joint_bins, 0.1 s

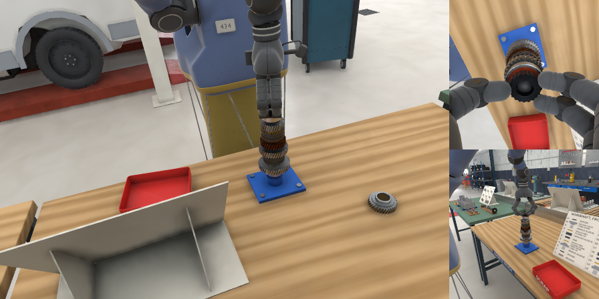R joints 141 19 -131 124 -47 28 -152, 608 -60 250, 1 0 -100, 94 -34 1, 27, tips 0 -26 158, 15 25 161, -15 22 160. Torso joints 609. Base. Camera 1253 -279 631, -81 11 -58, 23 96 -13

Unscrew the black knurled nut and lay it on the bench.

126 129 131 128 125 128 131 51 128 127 128 128 129 128 128 129 128 129 128 128 128
